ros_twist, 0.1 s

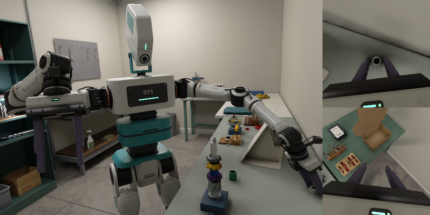R 570 -382 1121, 46 -7 -88, -14 -99 0, 72. L 612 520 800, 15 43 -89, 95 -32 0, 50. Base. Camera 1089 -342 1325, -90 39 -19, 41 91 -7

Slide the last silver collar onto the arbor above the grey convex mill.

right_twist: {linear: {x: 0.000, y: 0.000, z: 0.000}, angular: {x: 0.00, y: 0.00, z: 0.00}}
right_gripper: {position: 0.072}
left_twist: {linear: {x: 0.000, y: 0.000, z: 0.000}, angular: {x: 0.00, y: 0.00, z: 0.00}}
left_gripper: {position: 0.010}
cmd_vel: {linear: {x: 0.000, y: 0.000}, angular: {z: 0.00}}
